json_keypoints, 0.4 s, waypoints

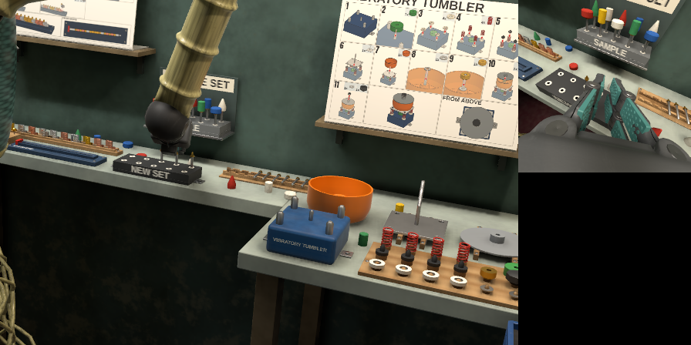R 549 -16 97, 42 79 -44, 86 -50 -8, 13. Camera -31 -1448 520, 47 83 -30, 88 -47 8
{"arm": {"points": [499.0, -110.7, 150.1, 534.8, -7.4, 98.1, 563.2, -23.7, 95.5]}}

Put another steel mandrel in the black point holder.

{"arm": {"points": [592.2, -89.6, 180.3, 616.7, -16.7, 86.7, 642.6, -36.7, 83.7]}}
